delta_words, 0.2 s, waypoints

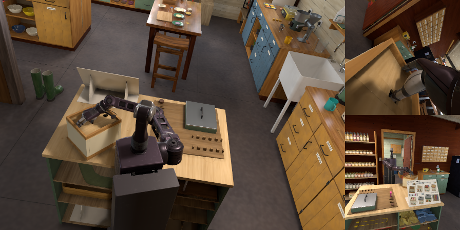R -306 1136 1131, -40 91 14, -69 -20 -70, 73, tips 14 4 107, 20 89 104, 5 90 105, -8 34 56, -17 33 50. Base. Camera 1327, 11 65 75, 99 -17 0

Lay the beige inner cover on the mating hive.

R up 1 tipaway 0 open 8t499482493i499502499m501507497l499500500 B500500500
